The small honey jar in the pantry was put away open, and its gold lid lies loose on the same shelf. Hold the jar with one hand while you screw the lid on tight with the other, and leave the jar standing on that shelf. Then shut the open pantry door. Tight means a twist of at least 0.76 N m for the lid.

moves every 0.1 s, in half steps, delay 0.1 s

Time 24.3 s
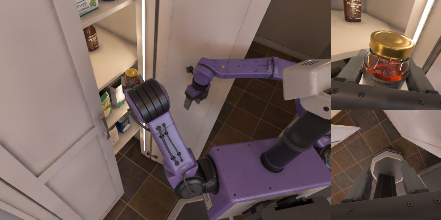C551 R547683404490599506578504562041e635616390 L467672439468512594595500532072e495600336

R624514489516468523485 L387442556500456500500e517506533
R623516491516466523500 L382456559500456500500e521518556
R618516496516466525485 L380474561500456500500e522530575
R613514503516466525500 L380486561500458500500e522542587
R605512514516466525489 L389494558500460500500e519550589
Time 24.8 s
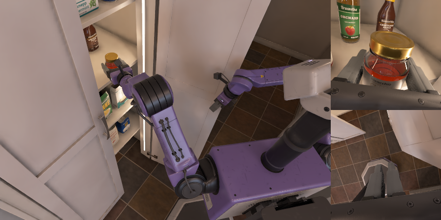C551 R572686403469594513559508580011e671620390 L442664451441513580580500560072e498604347

R597512527516468525500 L400498552500464500500e514556584
R586512541516468525500 L420502541500472500500e509552566
R576510554514468525500 L444506531502482500500e504544549
R567508568514466527500 L464512520502490500500e498536534
R559506581511468528500 L479516515500494502500e494528523
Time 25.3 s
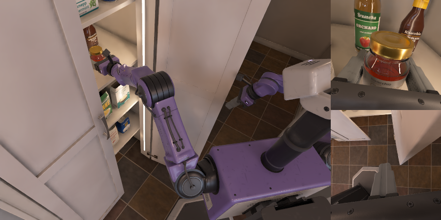C551 R589688412449585514536507593000e698635381 L425665459427512567568499574072e500614360

R549506590511468528500 L486518512e493524519
R539504592512470526500 L488518510e491522515
R528504584510472522500 L490516508500500500500e492518511
R521502569509478518500 L493510503e495510505
R513500545506484511500
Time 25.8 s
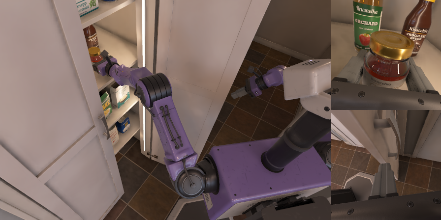C551 R597689429433574507516505599000e704645378 L422669462426512566567500575072e498618363

R508500524505492507500 L500502498
hold
R500500502
hold
hold
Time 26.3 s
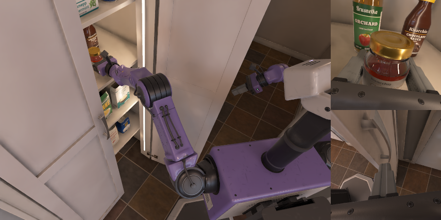C551 R598689433430571506511503599000e703647379 L422669462426512566567500574072e498618363

hold
hold
R498500500
hold
hold
